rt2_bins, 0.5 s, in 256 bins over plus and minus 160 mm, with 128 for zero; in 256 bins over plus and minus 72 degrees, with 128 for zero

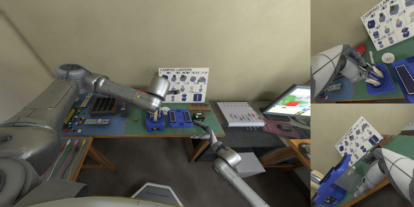R 519 -189 73, 29 94 -19, 95 -30 -1, 104, tips 9 -11 133, 25 111 135, 7 113 135, -11 113 132. L 562 70 227, 0 0 -100, -92 -40 -1, 19, tips 16 -33 134, 25 -68 136, 7 -68 135, -11 -43 71. Base. Head 8 46. Camera 134 10 680, 69 10 -72, 14 -99 0

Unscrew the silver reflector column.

0 128 128 128 128 128 128 1 128 128 128 128 128 128 128 128 128 128 128 128 130 129 129 127 129 37 208 128 128 128 128 128 128 128 128 128 128 128 128 128 128 128 128 128
